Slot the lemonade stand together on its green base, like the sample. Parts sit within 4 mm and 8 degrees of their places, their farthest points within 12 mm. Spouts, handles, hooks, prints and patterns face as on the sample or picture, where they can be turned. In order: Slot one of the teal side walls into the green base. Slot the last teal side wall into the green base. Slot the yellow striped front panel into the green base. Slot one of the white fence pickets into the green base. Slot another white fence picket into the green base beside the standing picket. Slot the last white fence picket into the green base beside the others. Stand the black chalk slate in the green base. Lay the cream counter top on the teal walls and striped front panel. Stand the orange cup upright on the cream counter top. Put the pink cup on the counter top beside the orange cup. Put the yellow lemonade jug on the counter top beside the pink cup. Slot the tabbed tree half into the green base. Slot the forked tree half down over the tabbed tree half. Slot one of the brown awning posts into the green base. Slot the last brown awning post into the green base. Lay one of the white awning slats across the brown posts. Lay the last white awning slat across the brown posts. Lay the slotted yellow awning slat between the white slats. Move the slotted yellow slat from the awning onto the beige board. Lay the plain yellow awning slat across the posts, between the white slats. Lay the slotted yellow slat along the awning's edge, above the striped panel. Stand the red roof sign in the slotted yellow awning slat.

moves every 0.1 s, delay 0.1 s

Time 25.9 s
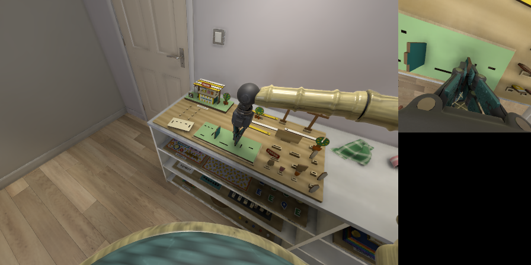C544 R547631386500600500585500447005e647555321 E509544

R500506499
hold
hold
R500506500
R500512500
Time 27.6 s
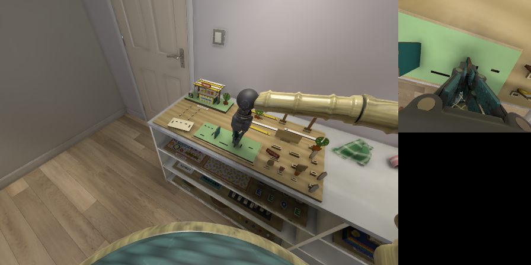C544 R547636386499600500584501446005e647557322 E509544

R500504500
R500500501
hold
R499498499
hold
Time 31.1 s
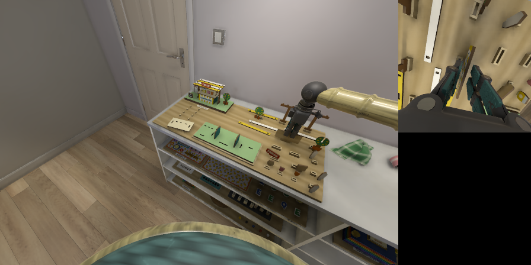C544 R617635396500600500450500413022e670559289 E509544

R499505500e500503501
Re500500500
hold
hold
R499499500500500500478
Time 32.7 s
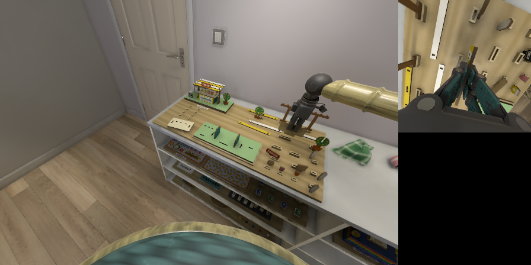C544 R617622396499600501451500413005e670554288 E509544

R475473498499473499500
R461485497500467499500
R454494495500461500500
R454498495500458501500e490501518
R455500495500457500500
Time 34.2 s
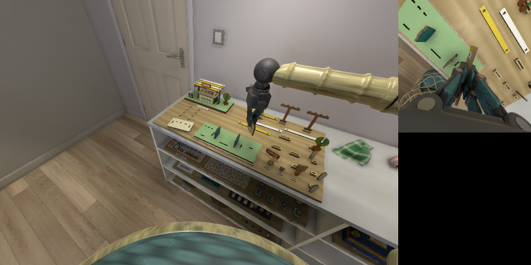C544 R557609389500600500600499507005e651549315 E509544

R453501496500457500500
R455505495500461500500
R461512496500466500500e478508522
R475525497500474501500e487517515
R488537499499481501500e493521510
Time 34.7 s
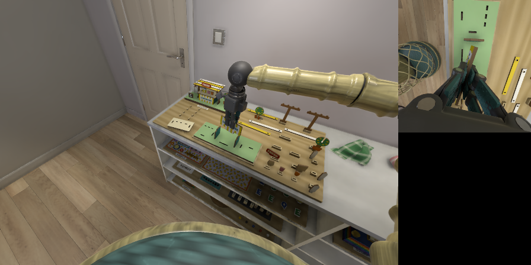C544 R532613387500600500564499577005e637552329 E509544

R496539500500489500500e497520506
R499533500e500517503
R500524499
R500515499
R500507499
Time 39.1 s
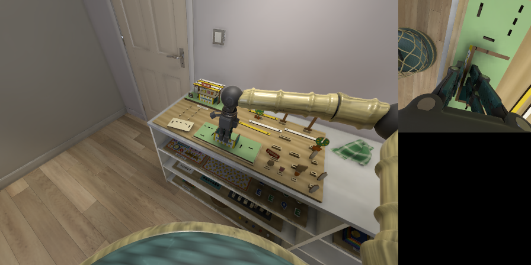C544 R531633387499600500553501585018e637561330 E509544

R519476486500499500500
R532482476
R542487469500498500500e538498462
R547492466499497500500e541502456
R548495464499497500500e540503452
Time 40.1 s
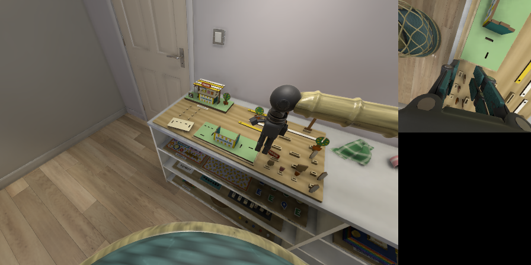C544 R573619356499600500547500588034e673560283 E509544

R548502463499497499500
R548502464499497499500
R548502464500497499500
R549503464500497499500
R547505465499498500500
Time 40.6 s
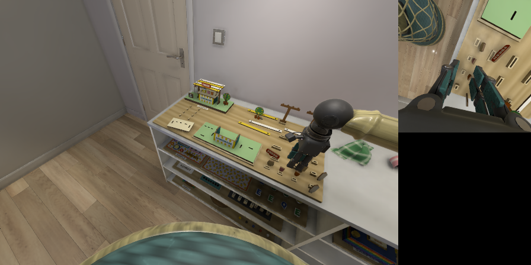C544 R596620339499600500542500591034e683564254 E509544

R543508468499498500500
R535510473
R526512480499499499500
R515513489
R506512496
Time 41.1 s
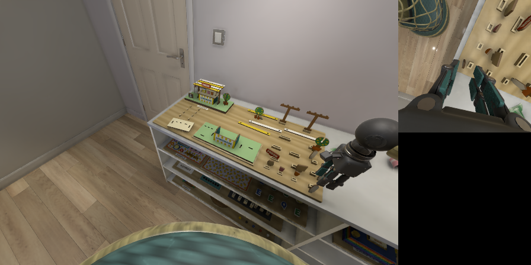C544 R618625323499600500539500592034e685572222 E509544

R501507499
hold
hold
hold
hold
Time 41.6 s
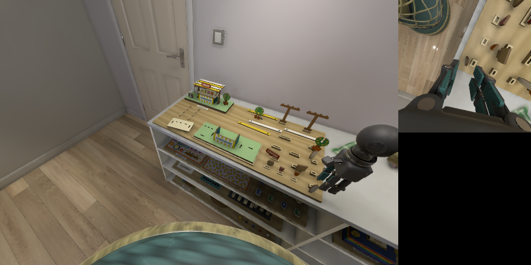C544 R618628322500600499539501592034e685572222 E509544

hold
hold
R499499501
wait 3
R500507499500500500488
R500515498
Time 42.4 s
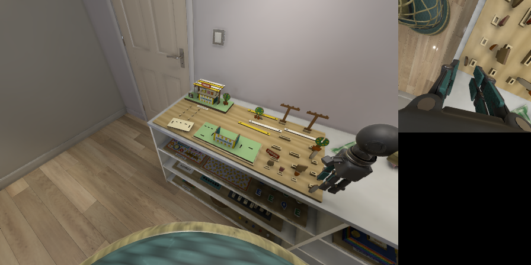C544 R618628323500600500539501592034e685572222 E509544

R500521499
R500522499
R499518500
R499512500
R499506500
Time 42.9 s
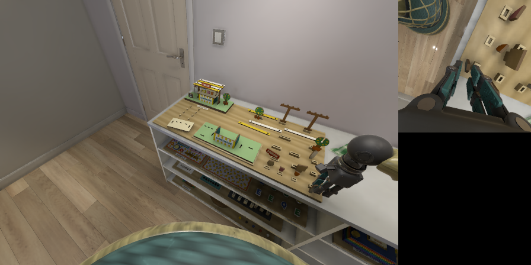C544 R618638322499600499539501592022e685573222 E509544

hold
hold
hold
R500499500501500500478
hold
hold
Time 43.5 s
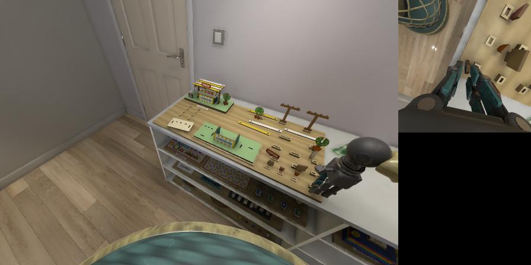C544 R619639322499600500539500592005e685573221 E509544

R499500500
hold
hold
R499488500
R498475501
R491467508
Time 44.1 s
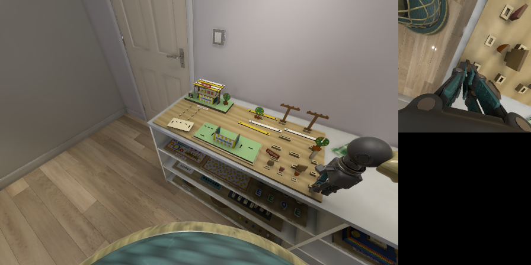C544 R618636322499600500539500592005e685573221 E509544

R483466516499501500500
R472469527e501488548
R463474535500502500500e498486560
R458482540500502500500e493483569
R456486542500502500500e489482570
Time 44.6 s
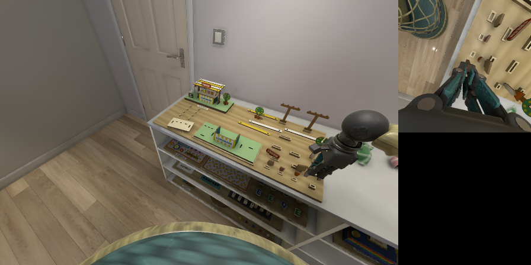C544 R605620335500600500542500591005e684565248 E509544

R455490543e485484569
R455492543501502500500e481488567
R454495543501502500500
R454498543501502500500
R454499543501502501500
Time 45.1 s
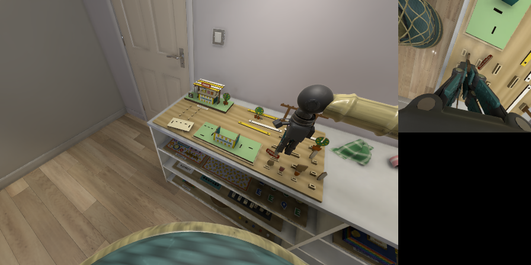C544 R581616358500600499544501590005e672558285 E509544

R454499543501502501500e468494557
R455500544501502500500e466497555
R455501544501503500500
R455500544
R454499544501502501500
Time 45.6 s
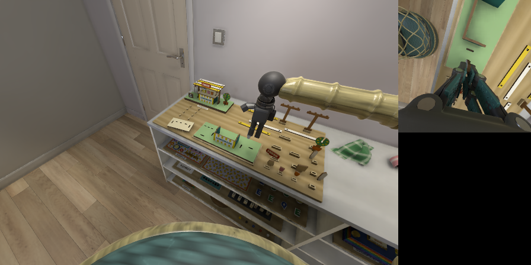C544 R559616379500600499548501588005e657555309 E509544

R455500544501502501500e458499543
R456501543501502500500e457501540
R457501542501502500500e456500537
R458502541502502500500e456502534
R464512535
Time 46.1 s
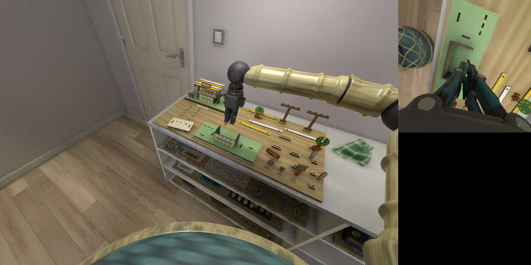C544 R535616402500600499551501586005e633553332 E509544

R473524528501501500500
R485532518501501501500
R493534509
R499527502
R501518500
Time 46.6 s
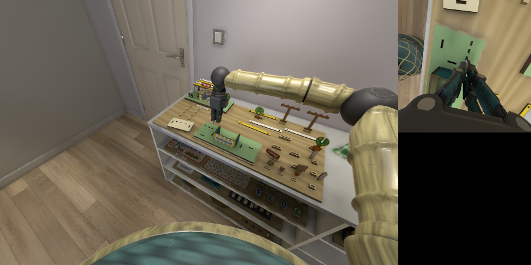C544 R521629414499600500553501585005e618561343 E509544

R501508500
hold
hold
R500500500
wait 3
R501500500
hold
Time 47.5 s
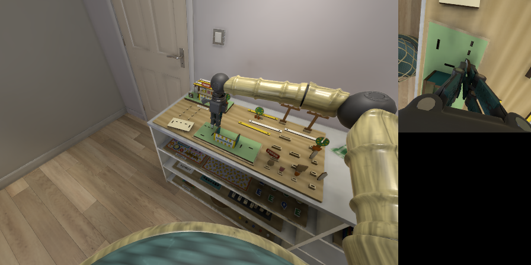C544 R522633415499600500553500585005e619562343 E509544

hold
R499500499
R499501499500501499500
R499503499499501498500
R499505499
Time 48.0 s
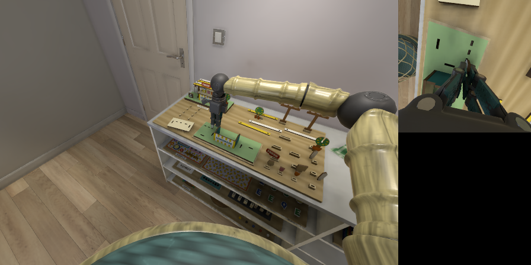C544 R522633414500600500554500584005e619562343 E509544

R499507499
R500505500
R500502500
hold
hold
R500506500
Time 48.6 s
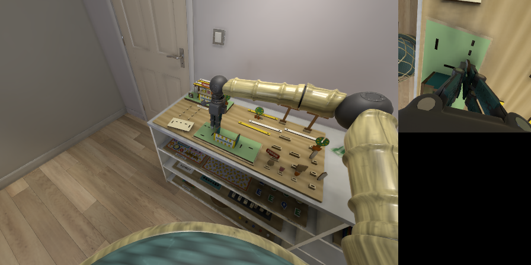C544 R521635414501600500554500584005e618562344 E509544

R500511500
R500513500
R500510500e498508502
Re499506501
R500507500
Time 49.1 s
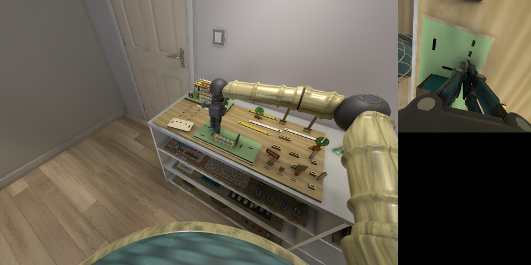C544 R521639415500600500554500584005e618565344 E509544

hold
hold
R500505500499500498511
R500502500
R500502500499500499500
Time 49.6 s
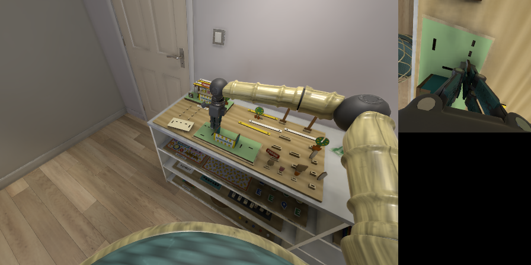C544 R522639414501600499554500584016e618565344 E509544

hold
hold
hold
hold
hold
hold
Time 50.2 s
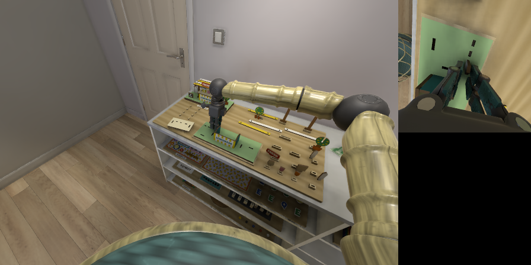C544 R522639414501600499554500584017e617564344 E509544

hold
R499488500
R500476499500500500517
R502468498
R508468496500499500500
R523471491500498500500e521488486
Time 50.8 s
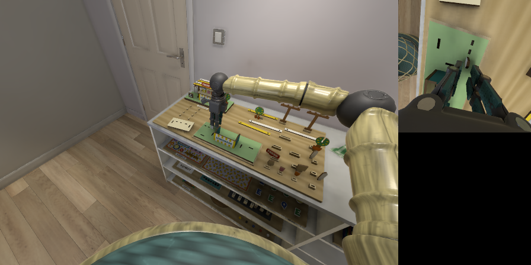C544 R522629414501600499553500584034e619558343 E509544

R537478484500498500500e535493477
R549486479500498500500e542496471
R553493477499497500500e544498467
R554498477499497500500e544501464
R555500477499497500500e543504462
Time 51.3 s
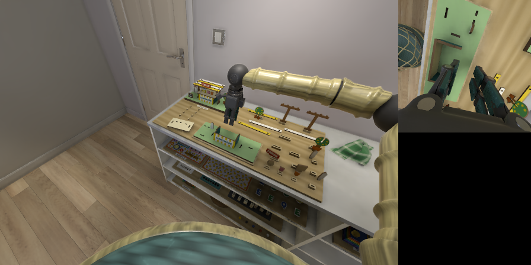C544 R545620404501600500549500587034e641556327 E509544

R556500477500496500500
R555500477500496500500
R555500477499496500500
R554500477499496500500e533506457
R554500477500496500500e531506455
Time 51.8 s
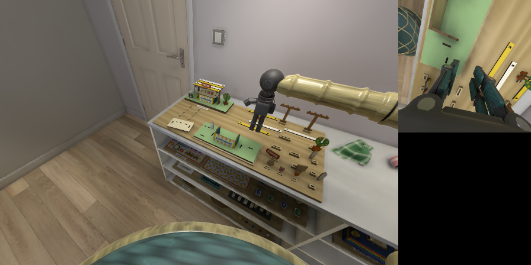C544 R572620393500600500544500590034e658557308 E509544

R555500477500496500500e528506455
R555499476499496500500e526506454
R554500476499497499500e523506455
R554501477500497499500e521508454
R554501478500497500500
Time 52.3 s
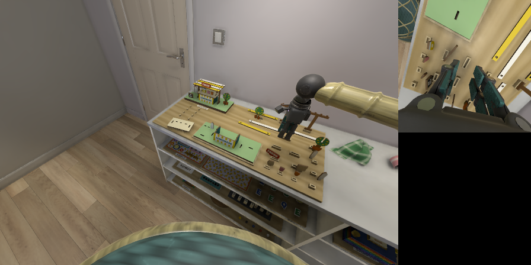C544 R605620379500600500537500593034e676562278 E509544

R551503478499497500500
R547506480499498500500
R537511484500498499500
R527515488
R514515494
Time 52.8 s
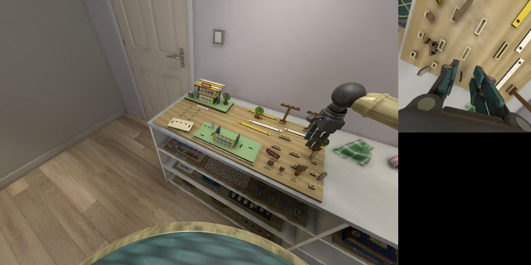C544 R630624369500600500532500595034e681565259 E509544

R505512498
R500507500
hold
hold
hold
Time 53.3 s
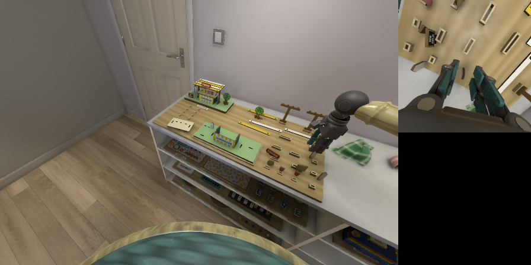C544 R632628368500600500532500595034e682566258 E509544

hold
hold
R499499500
hold
R499499500
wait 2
R499506500500499500488
R499514501
R499520501
R499521500
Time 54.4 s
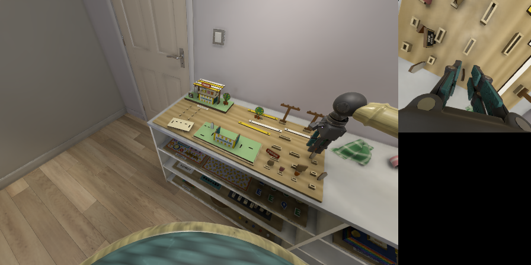C544 R632632369500600500531500595022e682567259 E509544

R500517499
R500512500
R499506500
hold
hold
